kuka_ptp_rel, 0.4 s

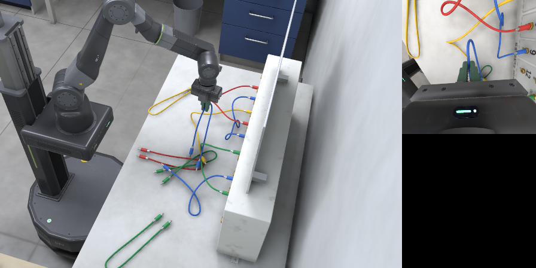R joints -20 37 79 3 62 -63, 573 131 952, 1 5 -100, 99 -14 0, 5. Torso joints 430. Base. Camera 805 -1040 2190, -13 64 -76, 96 27 6

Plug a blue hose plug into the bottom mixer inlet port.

PTP_REL {A1 -0.69, A2 -1.29, A3 -1.01, A4 -0.08, A5 2.27, A6 0.82}
GRIP(0.2)
